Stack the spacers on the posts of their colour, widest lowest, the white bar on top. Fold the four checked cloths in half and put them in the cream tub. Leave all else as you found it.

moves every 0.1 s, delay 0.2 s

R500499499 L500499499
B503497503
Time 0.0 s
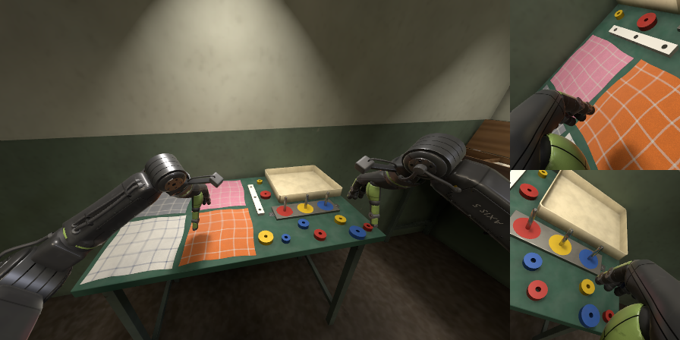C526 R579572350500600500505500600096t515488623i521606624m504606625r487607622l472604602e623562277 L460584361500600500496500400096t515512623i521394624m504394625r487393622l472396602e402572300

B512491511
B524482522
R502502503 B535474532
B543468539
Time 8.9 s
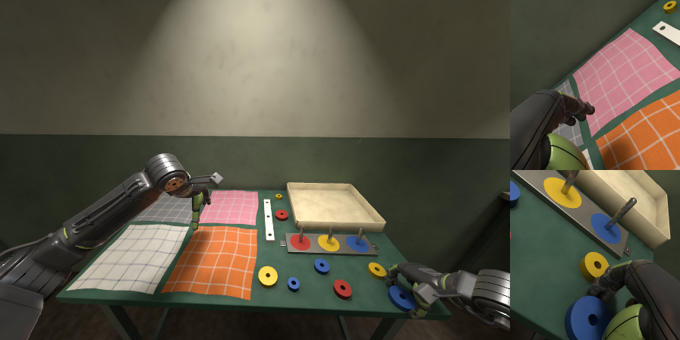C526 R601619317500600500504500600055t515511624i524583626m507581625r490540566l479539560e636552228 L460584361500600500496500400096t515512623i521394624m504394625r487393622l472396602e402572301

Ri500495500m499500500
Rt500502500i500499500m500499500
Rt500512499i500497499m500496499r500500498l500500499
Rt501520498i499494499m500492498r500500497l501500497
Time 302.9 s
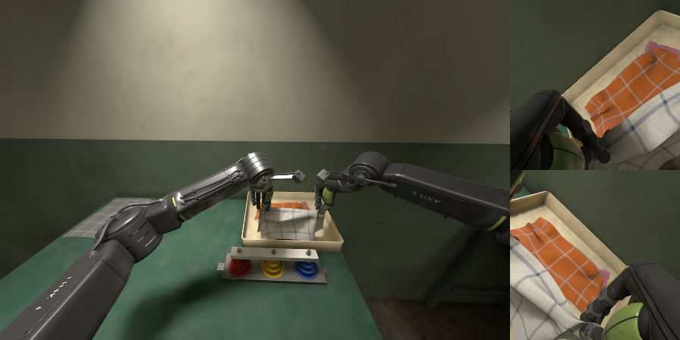C526 R559588368493600499482499598000t515534623i521547625m507551625r487547622l472549609e615544286 L512589372501600500485500401000t510446616i520463620m504439625r487453621l472452609e441563316

R499513509 L499510513
R500512512 L499509514
R500510514 L500509514
R500510514 L500509514
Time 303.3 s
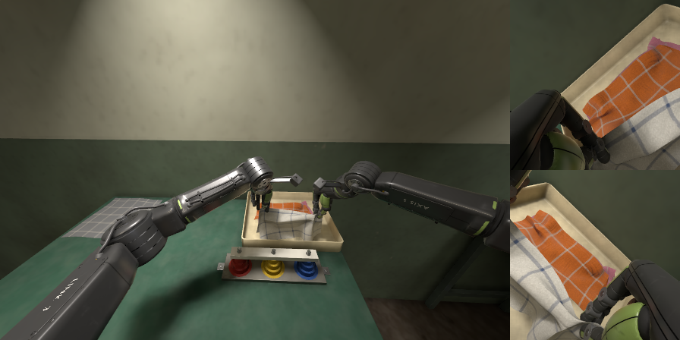C526 R559595372493600499482499598000t515534623i521547625m507551625r487547622l472549609e613547288 L512594378501600499485500401000t510446616i520463620m504439625r487453621l472452609e443565316

R499509514 L499510513
R499508515 L499510512
R499509514 L500510512
R500509514 L500510512
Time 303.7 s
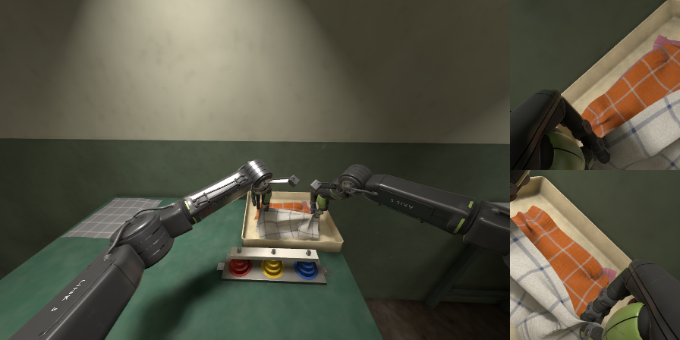C526 R559600380493600499482500598000t515535623i521547625m507551625r487547622l472549609e609550292 L513599385501600499485500401000t510446616i520463620m504439625r487453621l472452609e447566316

R499509513 L500510511
R499508512 L500510511
R499508512 L499509510
R500508511 L499509509
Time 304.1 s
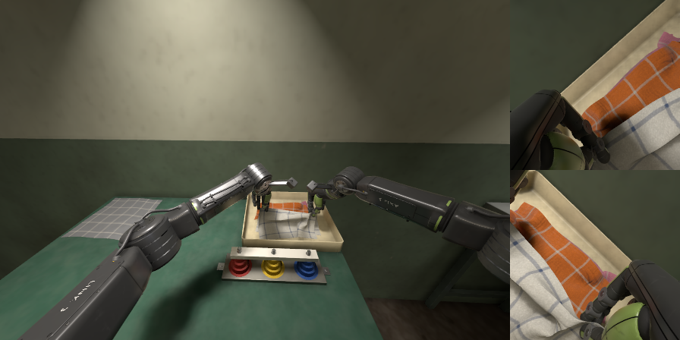C526 R559604385493600499482499598000t515535623i521547625m507551625r487547622l472549609e605552296 L513604390501600499485500401000t510446616i520463620m504439625r487453621l472452609e451567316

R500507510 L499508509
R499507510 L500507509
R499507509 L500507508m501510495
R499506508 L499507507
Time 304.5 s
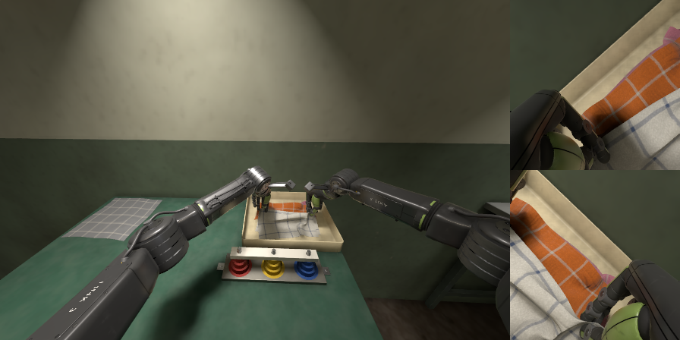C526 R560608390493600499482499598000t515535623i521547625m507551625r487547622l472549609e600555299 L513608394501600499485500401000t510446616i520463620m504439625r487453621l472452609e456568315

R500505507 L499506506e509496499
R500504506 L499505505e509494500
R499503505 L499503504t508485491e508495499
R499502504 L499502503
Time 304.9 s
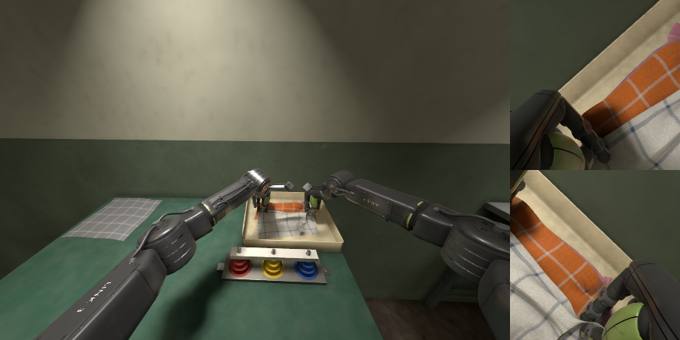C526 R560611394493600499482499598000t515535623i521547625m507551625r487547622l472549609e597557301 L513611398501600499485500401000t510446616i520463620m504439625r487453621l472452609e459566315

R499501502 L499501501
hold
hold
hold
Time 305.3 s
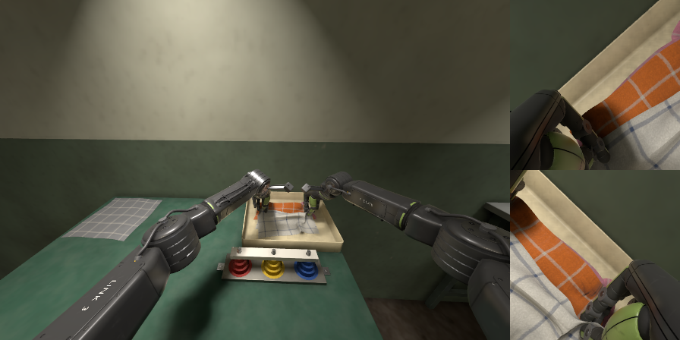C526 R560613396493600500482499598000t515535623i521547625m507551625r487547622l472549609e595558302 L513613399501600499485500401000t510446616i520463620m504439625r487453621l472452609e461566315

R499498500t505536482r500501500 L499498500t508486493i499509495l500499500
R499498501t503526489i498489494m497496497r499507501l498506501 L499498502t507496499i500499500m500505497r499493501l498494501
R499498502t501503499i500510501m498511500r499516501l498517501 L499498502t505518506i502480505m500495499r499483501l497483501e507494499
R499498502t500486502i501524501m499520501r499524500l500523500 L499498501t502532508i502468505m500488500r499475500l499478501e506494499
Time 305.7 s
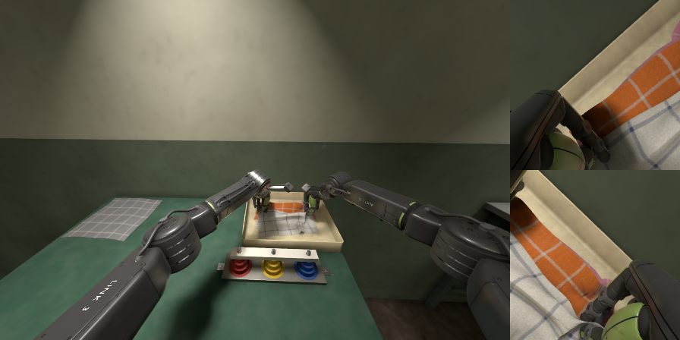C526 R560613396493600500482499598000t514535623i520548625m507551625r487548622l472550610e595558302 L514613400501600500485500401000t510447616i520461621m504438625r487452622l472450609e462566315

R499498502t502481502i503523501m499518500r500517500 L499497501t503534507i502468504m500486501r500481500l502479499e508495499
R499498502i502519499m499515500r502509499l501510499 L499498501t504525504i501479502m500491501r501488499
R499498502t500493500i501508500m499507500r501506500l501507499 L499498502t503509500i499491499l502493499
R499498501i501502500 L499498502t502502500
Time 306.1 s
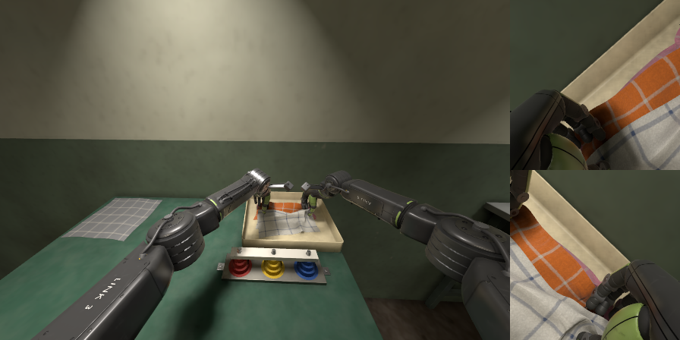C526 R560613398493600500482499598036t515520625i521572626m504571625r487570622l471572610e593558303 L514613401501600500485500401036t513479624i522430626m504426625r486428622l472426610e464564314

R499498501r500504500l501503500 L499497501l500499500
R500498502t500501500i500499500 L498497501
R499498502 L498497501
R499497501 L499497501
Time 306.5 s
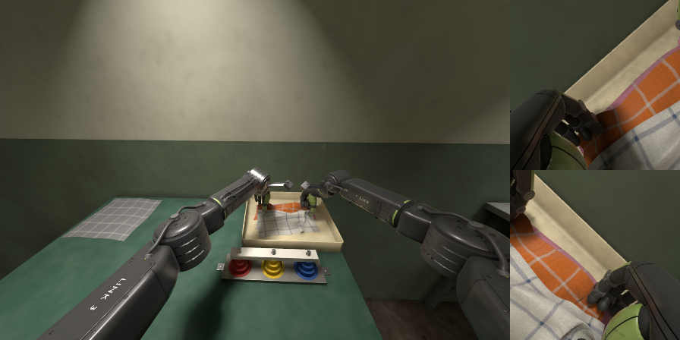C526 R560612399493600500482499598040t515519625i521574626m504574625r487575622l472577609e592558303 L514612403502600500485500401040t515481624i521426625m504425625r487426621l473423609e468563313

R499495500 L499496499
R499492499 L499493498
R499490499 L497491498
R499488499 L499489497
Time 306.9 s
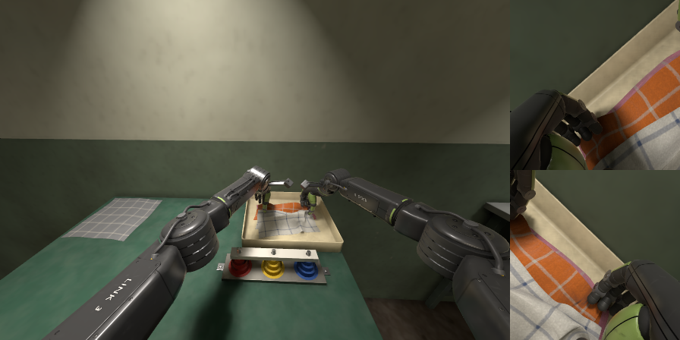C526 R560610400493600500482499598040t515519625i521574626m504574625r488575622l472577609e591558304 L514610404501600500485500401040t515481624i521426625m504425625r487426621l472423609e472561312

R499487499 L498487497
R499486498 L498486497
R499486498 L498486497
R499486499 L499486497
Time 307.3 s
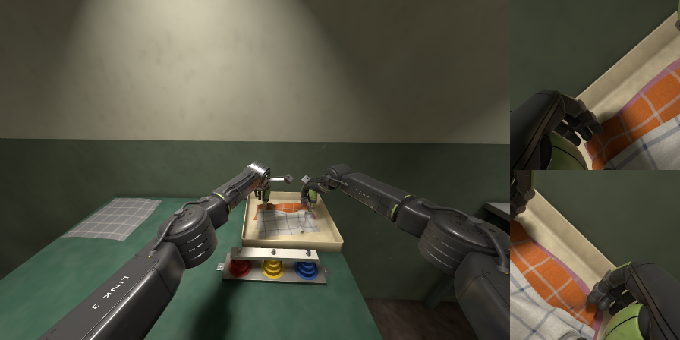C526 R560606400493600500482499598040t515519625i521574626m504574625r488575622l472577609e591556304 L514606404501600500485500401040t515481624i521426625m504425625r487426621l472423609e471559313

R499486499 L499487497
R499488498 L499488497
R499490498 L498490498
R499492499 L498492498
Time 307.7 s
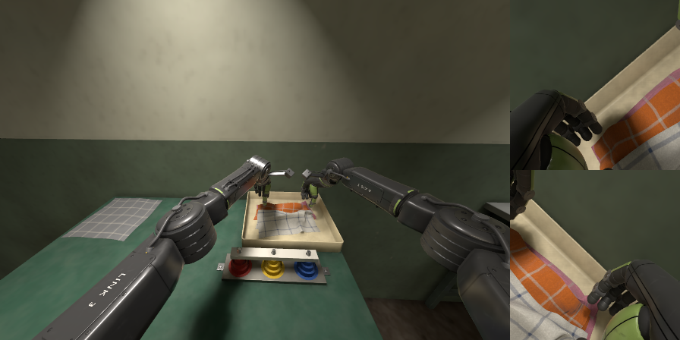C526 R560601400493600500482499598040t515519625i521574626m504574625r488575622l472577609e591553304 L514601404501600500485500401040t515481624i521426625m504425625r487426621l472423609e471556313

hold
R499497499
hold
hold
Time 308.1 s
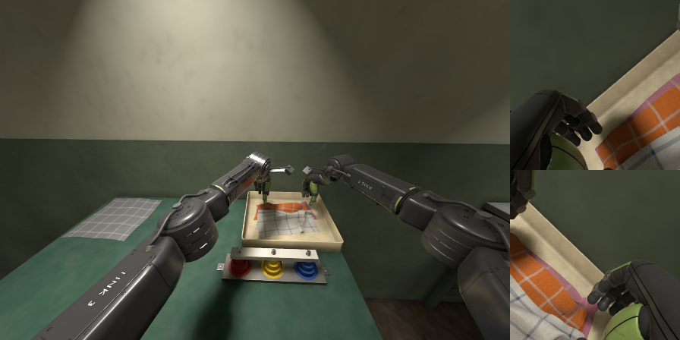C526 R560599400493600500482499598040t515519625i521574626m504574625r488575622l472577609e591552304 L514599404502600499485500401040t515481624i521426625m504425625r487426621l472423609e472555313

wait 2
L498498496
L498497494501500500500
L498499492
L498500491501500500500
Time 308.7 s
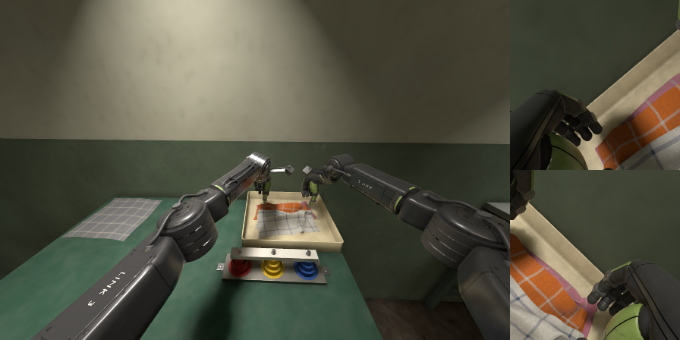C526 R560599400493600500482499598040t515519625i521574626m504574625r488575622l472577609e591552304 L514599403501600500485500401040t515481624i521426625m504425625r487426621l472423609e468556314

L499500491501500500500e484501503
L499499491502500499500
L499498492
L499498493501500500500
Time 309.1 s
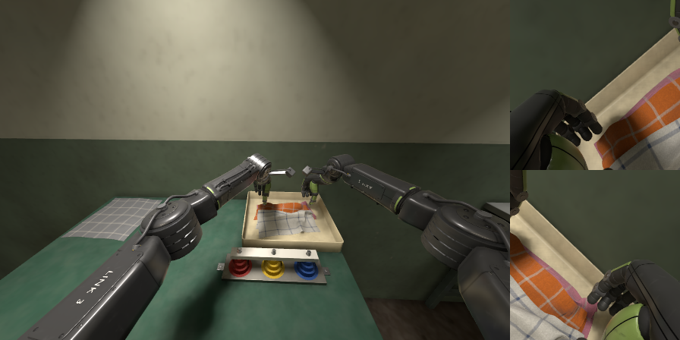C526 R560599400493600500482499598040t515519625i521574626m504574625r488575622l472577609e591552304 L514598400501600503485503401040t515481624i521426625m504425625r487426621l472423609e460556315

L499499492
L499499492501500500500
L498499493
L499499493501500500500
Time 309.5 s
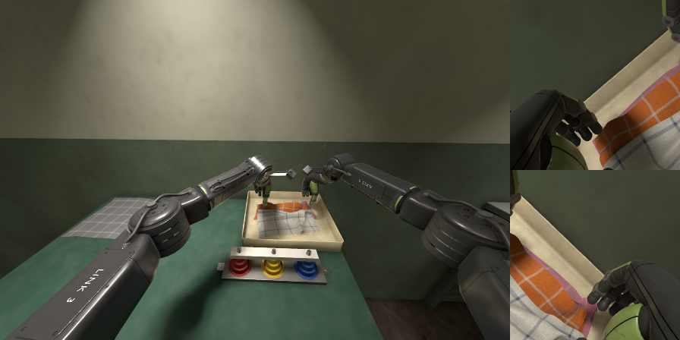C526 R560599400493600500482499598040t515519625i521574626m504574625r488575622l472577609e591552304 L514598398501600504485504401040t515481624i521426625m504425625r487426621l472423609e455557316

L499498493
L499498492501500500500
L499499492502500500500
L499500493
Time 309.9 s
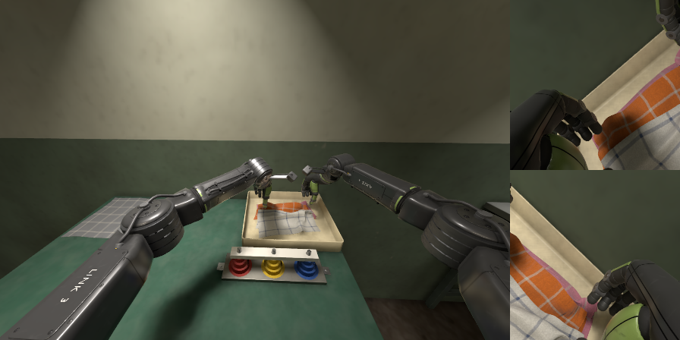C526 R560599400493600500482499598040t515519625i521574626m504574625r488575622l472577609e591552304 L514598395501600505486506401040t515481624i521426625m504425625r487426621l472423609e452557316

L499499493501500500500
L499499492
L499499492501500500500
L499499493
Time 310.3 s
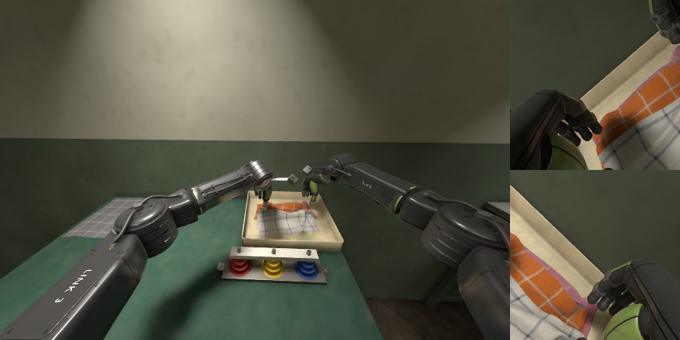C526 R560599400493600500482499598040t515519625i521574626m504574625r488575622l472577609e591552304 L514598393501600508486508401040t515481624i521426625m504425625r487426621l472423609e449558316

L499498493501500499500
L499498493502499499500
L498499493
L499499493501500500500
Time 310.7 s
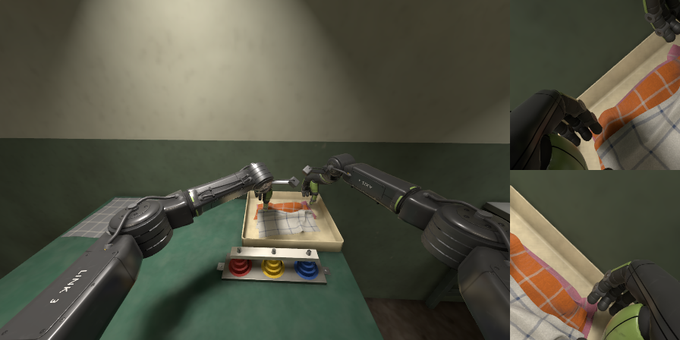C526 R560599400493600500482499598040t515519625i521574626m504574625r488575622l472577609e591552304 L514598390502600509486510401040t515481624i521426625m504425625r487426621l472423609e446558316

L499499493501500500500
L499499493501500500500
L499500493501500500500
L499501493501500500500
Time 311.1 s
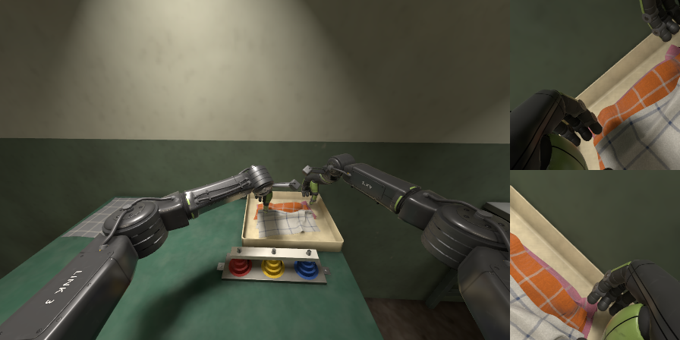C526 R560599400493600500482499598040t515519625i521574626m504574625r488575622l472577609e591552304 L514598388502599511487512402040t515481624i521426625m504425625r487426621l472423609e444559316

L500501493501500500500
L499500494502500500500
L499500493
L499501493501500500500
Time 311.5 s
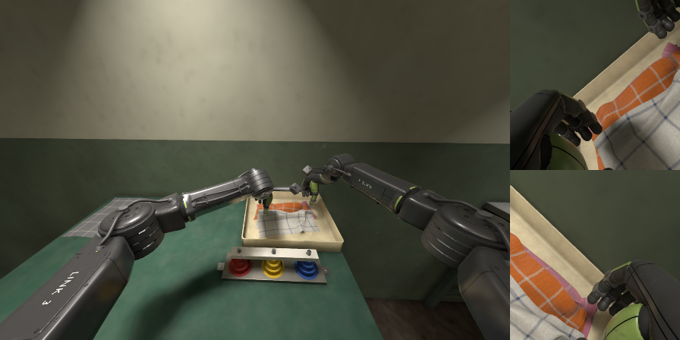C526 R560599400493600500482499598040t515519625i521574626m504574625r488575622l472577609e591552304 L514599385502599513487513402040t515481624i521426625m504425625r487426621l472423609e442559316

L499501493501500500500
L499501493501500500500
L499501493501500500500e498499500
L499501494501500500500e498497500
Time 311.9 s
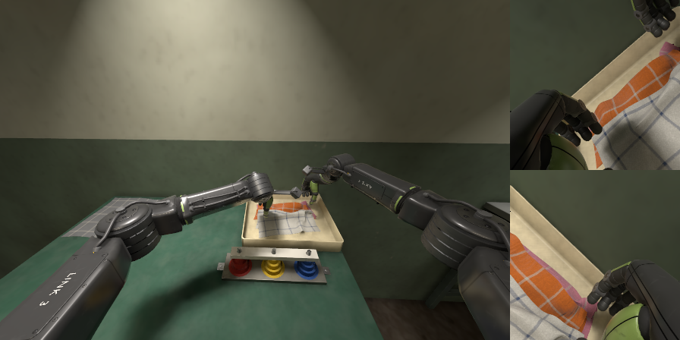C526 R560599400493600500482499598040t515519625i521574626m504574625r488575622l472577609e591552304 L514600383502599515487515402040t515481624i521426625m504425625r487426621l472423609e440560316

L499501495e499500500
L499503495501500500500
L499504495502500500500
L499504495
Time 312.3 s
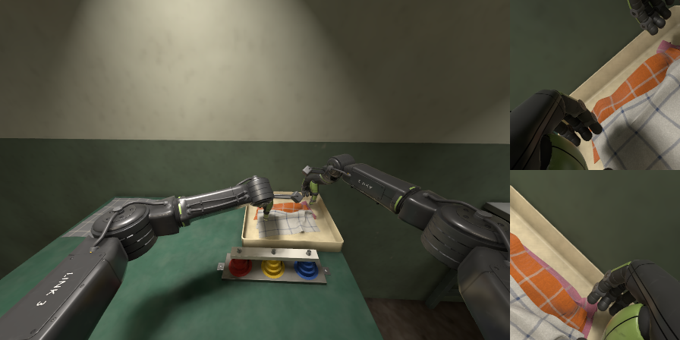C526 R560599400493600500482499598040t515519625i521574626m504574625r488575622l472577609e591552304 L514601381501599517487517402040t515481624i521426625m504425625r487426621l472423609e439560316

L500503495501500500500
L500503496
L500504495502500500500
L499504495
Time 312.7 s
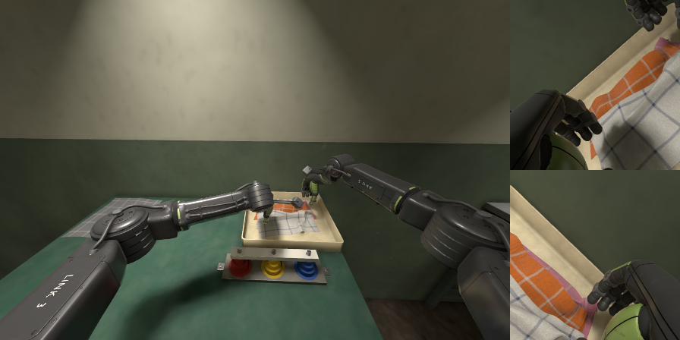C526 R560599400493600500482499598040t515519625i521574626m504574625r488575622l472577609e591552304 L514603379501598519487519403040t515481624i521426625m504425625r487426621l472423609e438562316

L499503496501499500500
L499503496501499500500
L499504496501500500500
L499505497
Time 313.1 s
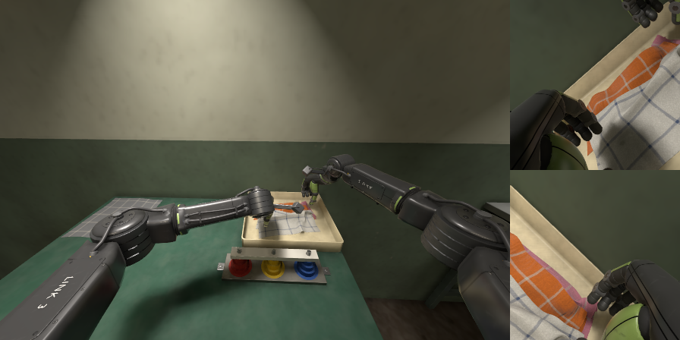C526 R560599400493600500482499598040t515519625i521574626m504574625r488575622l472577609e591552304 L514605378501598521488521403040t515481624i521426625m504425625r487426621l472423609e438563316

L499505498
L499504498
L499504498501500500500
L499505498
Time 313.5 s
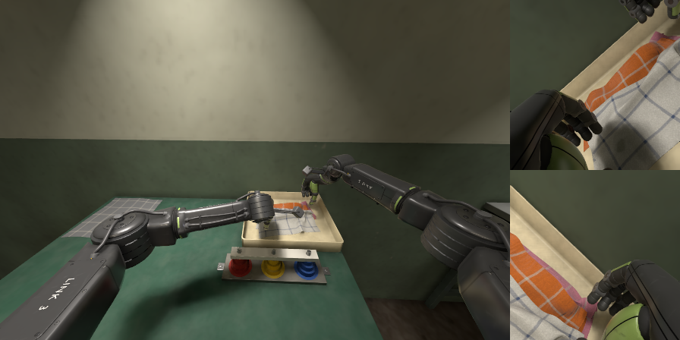C526 R560599400493600500482499598040t515519625i521574626m504574625r488575622l472577609e591552304 L514608377501598521488521403040t515481624i521426625m504425625r487426621l472423609e437565315

L499505497
L499504498
L499504498
L500504498
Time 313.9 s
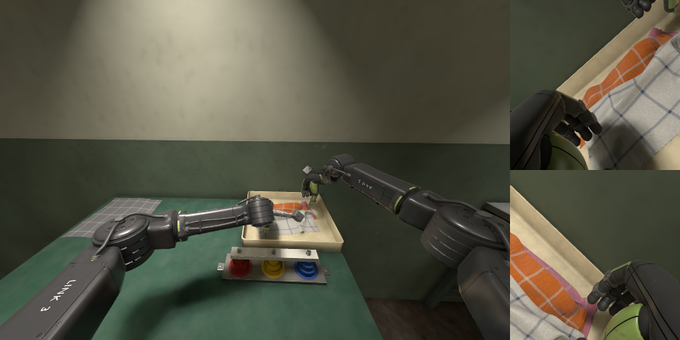C526 R560599400493600500482499598040t515519625i521574626m504574625r488575622l472577609e591552304 L514610377501598522487522403040t515481624i521426625m504425625r487426621l472423609e437566315

L500504499
L499505499
L499505498
L499504498
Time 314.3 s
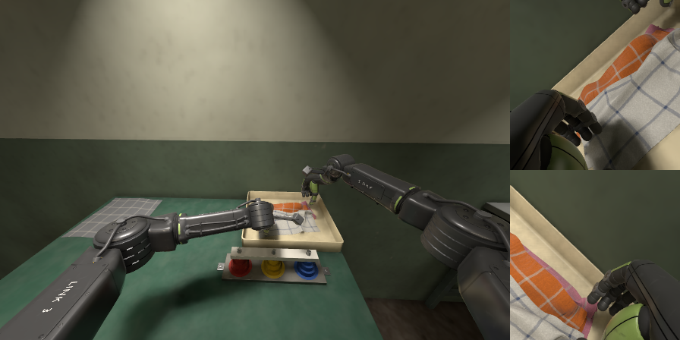C526 R560599400493600500482499598040t515519625i521574626m504574625r488575622l472577609e591552304 L514612377501598522488522403040t515481624i521426625m504425625r487426621l472423609e437568315

hold
hold
hold
L499500500
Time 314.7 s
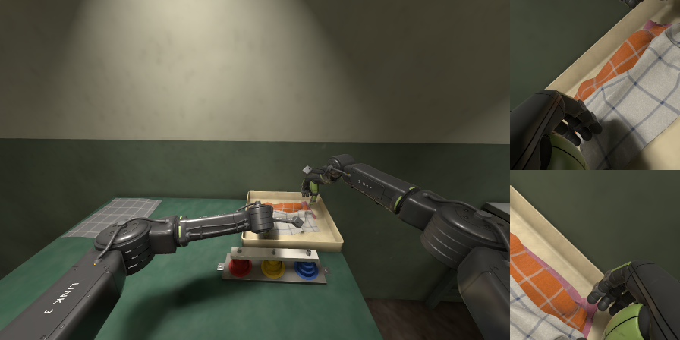C526 R560599400493600500482499598040t515519625i521574626m504574625r488575622l472577609e591552304 L514614376501598522488522403040t515481624i521426625m504425625r487426621l472423609e437569315

L499501501
L499502501
L500501501
L500501500
hold
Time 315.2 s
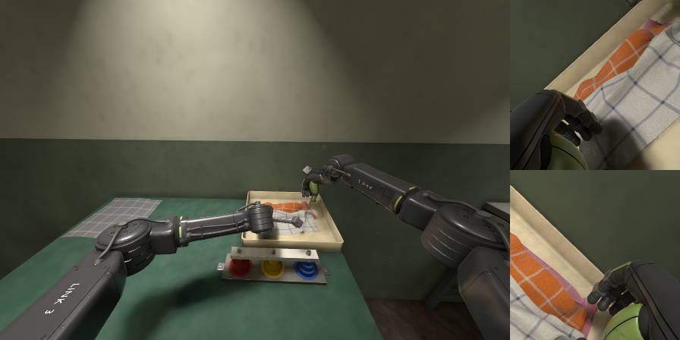C526 R560599400493600500482499598040t515519625i521574626m504574625r488575622l472577609e591552304 L514615377501598522488522403040t515481624i521426625m504425625r487426621l472423609e438569315

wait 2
L499500500
L499500501
L498500503
L498499503
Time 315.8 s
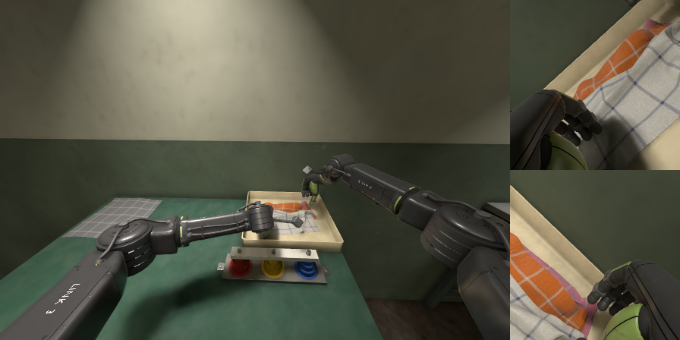C526 R560599400493600500482499598040t515519625i521574626m504574625r488575622l472577609e591552304 L514615377501598522487522403040t515481624i521426625m504425625r487426621l472423609e438569315

L499499504
L499499504
L498499504
L498499505
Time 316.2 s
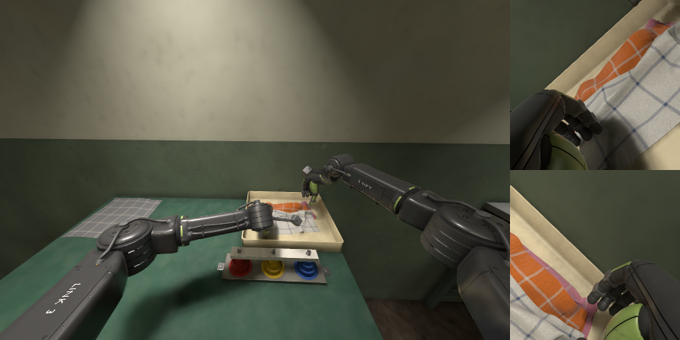C526 R560599400493600500482499598040t515519625i521574626m504574625r488575622l472577609e591552304 L514615379501598522488522403040t515481624i521426625m504425625r487426621l472423609e438569315

L499499505t500499500
L499499504
L499499504
L499499504t499499501
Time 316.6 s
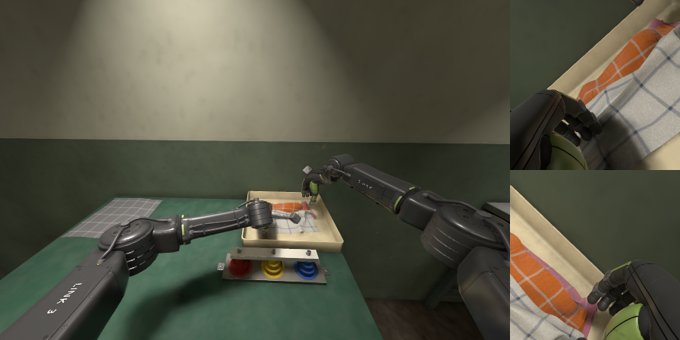C526 R560599400493600500482499598040t515519625i521574626m504574625r488575622l472577609e591552304 L513615381501598522488522403040t515481624i521426625m504425625r487426621l472423609e439569315

L498499503t499500501
L498499502
L498499502
hold
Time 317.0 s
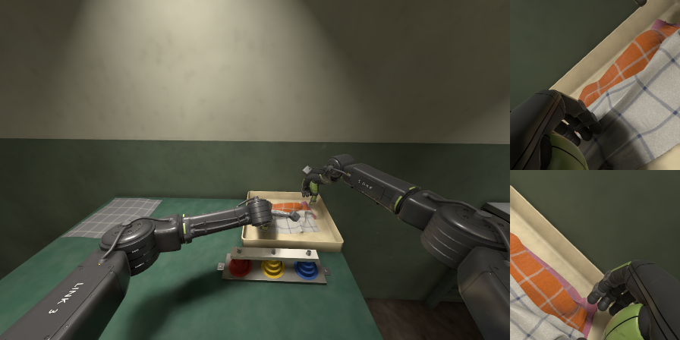C526 R560599400493600500482499598040t515519625i521574626m504574625r488575622l472577609e591552304 L513615383501598522488522403039t515480625i521426625m504425625r487426621l472423609e439569315

hold
L499499499t500500499
L499493499
L499485500
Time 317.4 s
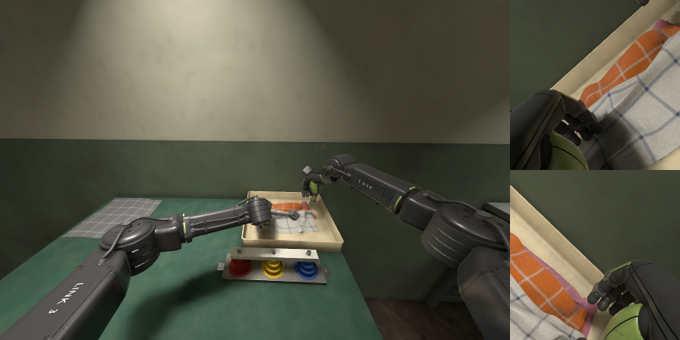C526 R560599400493600500482499598040t515519625i521574626m504574625r488575622l472577609e591552304 L513615384501598522488522403040t515481625i521426625m504425625r487426621l472423609e439569315

L500477500
L499474500t500506500i500494500m500494500r500493500l500494500
L496470500t500518500i500482500m500482500r500483501l501487499
L490469501498501500500t500524500i500476500m500478500r501479501l500481497
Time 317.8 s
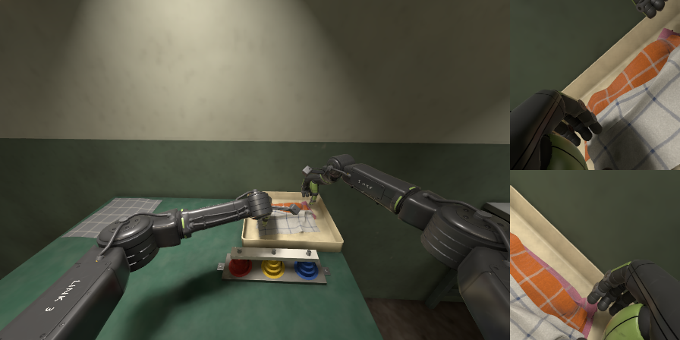C526 R560599400493600500482499598040t515519625i521574626m504574625r488575622l472577609e591552304 L513607384501598522488522403042t515482624i521425625m504424625r487424621l472422609e439565316

L479475501497501500500m500482500r500482500e485485499
L468483500497501500500i500491500r500490499e474488496
L461491499496501500500l500496498
L459497498496501500500
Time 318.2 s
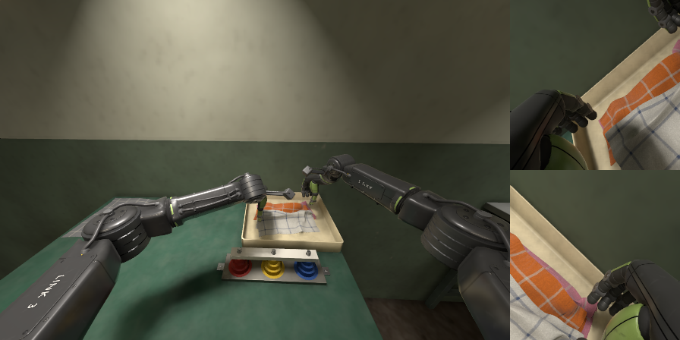C526 R560599400493600500482499598040t515519625i521574626m504574625r488575622l472577609e591552304 L504597384501598519486519403089t515505624i521401625m504402625r487402622l472404606e432559315

L458499498496502499500
L457500499496502500500
L456500499496501500500
L458500498496501500500e472497487
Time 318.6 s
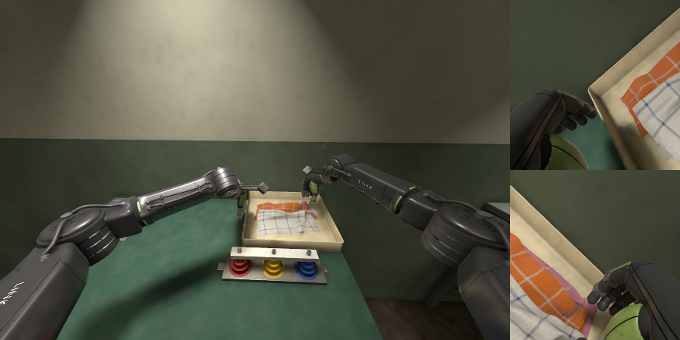C526 R560599400493600500482499598040t515519625i521574626m504574625r488575622l472577609e591552304 L487596384502599513484513402090t515506624i521401626m504401625r487400622l473403606e418560311

Re497498502 L459500498496501500500
L461499499496501500500
L464499499496501500500
L466501498496501500500
